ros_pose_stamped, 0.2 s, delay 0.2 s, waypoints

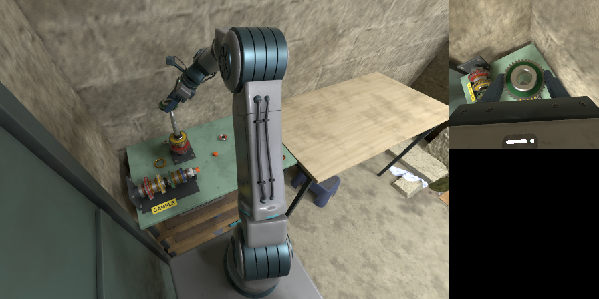R 651 55 309, 28 65 -71, 92 -40 0, 70. Camera -5 118 747, 60 -28 -76, -42 -91 0
pose: {position: {x: 0.6509, y: 0.0552, z: 0.3089}, orientation: {x: -0.773, y: -0.508, z: -0.317, w: 0.211}}
gripper: {position: 0.0700}

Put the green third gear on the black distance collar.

pose: {position: {x: 0.6476, y: 0.0519, z: 0.2876}, orientation: {x: -0.772, y: -0.508, z: -0.318, w: 0.211}}
gripper: {position: 0.0598}
